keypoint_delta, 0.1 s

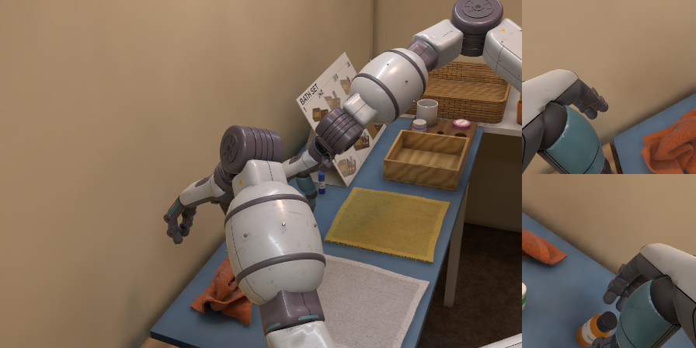R 17 794 1170, 1 100 -1, -92 1 40, 49, tips 21 23 153, 30 92 154, 5 92 154. L -149 659 892, 0 100 0, 92 0 -40, 119, tips 22 14 152, 30 -130 154, 6 -130 154. Camera 1693, -4 50 86, 100 8 0

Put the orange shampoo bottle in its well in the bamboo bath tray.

R500518499494501503502499499t500501500i500499500m500498500 L500500500
